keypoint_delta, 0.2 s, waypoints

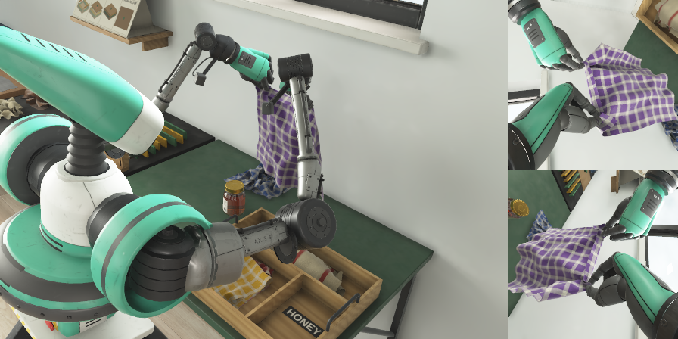R 158 463 1095, 62 69 38, -52 0 85, 0, tips 16 40 123, 17 54 124, 6 45 63, -10 43 56, -22 41 51. L 49 464 1202, 36 69 62, -86 0 51, 0, tips 15 -38 126, 16 -52 126, 6 -45 63, -10 -43 56, -22 -42 51. Base. Camera 888, 2 52 85, 100 -5 0

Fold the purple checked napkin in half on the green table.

R500500500t501512496i502489496m500499501r500500500l500500500 L500500500497501503504501499t502479492i504518492m500500500r500501500l501501501 B497554501
